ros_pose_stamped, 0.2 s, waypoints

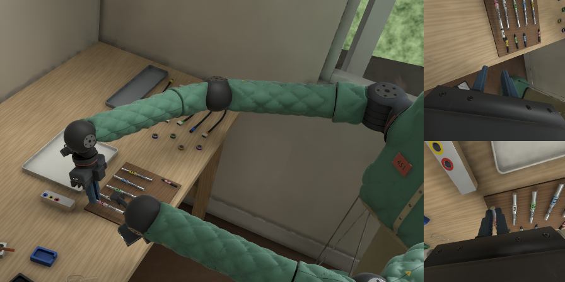R 977 -384 827, -16 20 -97, -76 -65 -1, 9. L 923 -170 896, -23 -47 -85, -93 -16 34, 30. Camera 1311 569 1852, -47 -65 -60, -87 46 19
right_pose: {position: {x: 0.9769, y: -0.3838, z: 0.8269}, orientation: {x: -0.900, y: 0.416, z: 0.115, w: 0.058}}
right_gripper: {position: 0.0094}
left_pose: {position: {x: 0.9231, y: -0.1699, z: 0.8956}, orientation: {x: 0.760, y: -0.590, z: 0.054, w: 0.266}}
left_gripper: {position: 0.0299}

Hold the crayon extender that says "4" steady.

right_pose: {position: {x: 0.9517, y: -0.3541, z: 0.8784}, orientation: {x: -0.789, y: 0.596, z: 0.054, w: 0.138}}
right_gripper: {position: 0.0000}
left_pose: {position: {x: 0.9379, y: -0.2218, z: 0.9020}, orientation: {x: 0.761, y: -0.590, z: 0.054, w: 0.265}}
